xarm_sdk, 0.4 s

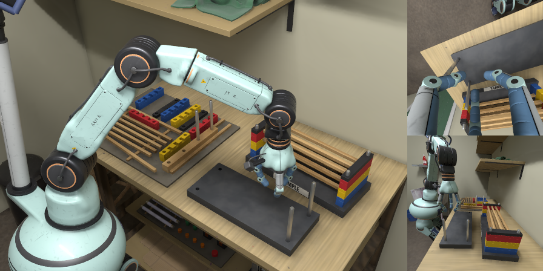R 309 -443 198, 2 -1 -100, 74 67 1, 39, tips 0 -28 146, 24 14 147, -23 14 147. Base. Camera -426 -884 1033, 57 55 -61, 67 -74 -4
arm.set_servo_cartesian([309.0, -442.5, 198.3, 179.7, 1.0, 132.2])
arm.set_gripper_position(233)
arm.move_thumb(0.0, -27.6, 146.4)
arm.move_index(24.0, 13.6, 146.9)
arm.move_middle(-23.5, 13.7, 146.8)
base.move(0.0, 0.0, 0.0)

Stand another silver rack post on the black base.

arm.set_servo_cartesian([334.8, -348.3, 182.7, 178.2, 1.8, 133.4])
arm.set_gripper_position(235)
arm.move_thumb(0.0, -27.9, 146.8)
arm.move_index(24.3, 13.6, 147.0)
arm.move_middle(-23.8, 13.8, 146.9)
base.move(-0.1, 0.0, 0.0)
